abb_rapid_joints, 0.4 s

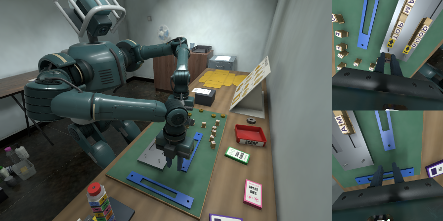R joints 100 37 -111 78 -79 77 -52, 547 -231 78, 0 0 -100, 100 1 0, 26. L joints 102 12 -108 85 -77 76 -10, 472 7 91, 0 0 -100, -99 -17 0, 16. Torso joints 339. Base. Camera 697 -571 511, -40 77 -51, 89 45 -2
T_ROB_R: MoveAbsJ [99.8,36.8,-111.3,78.3,-78.8,76.6,-52.1], vmax, fine, tool0;
T_ROB_R: g_MoveTo 25.7;
T_ROB_L: MoveAbsJ [101.6,11.8,-108.2,85.2,-77.3,75.6,-10.2], vmax, fine, tool0;
T_ROB_L: g_MoveTo 15.7;
Set_torso [338.9];
Set_base [0.0,0.0,0.0];

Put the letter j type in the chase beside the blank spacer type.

T_ROB_R: MoveAbsJ [98.3,35.0,-110.5,69.3,-78.0,77.7,-59.1], vmax, fine, tool0;
T_ROB_L: MoveAbsJ [99.9,-4.4,-105.1,78.0,-76.9,76.7,-7.6], vmax, fine, tool0;
T_ROB_L: g_MoveTo 0.0;
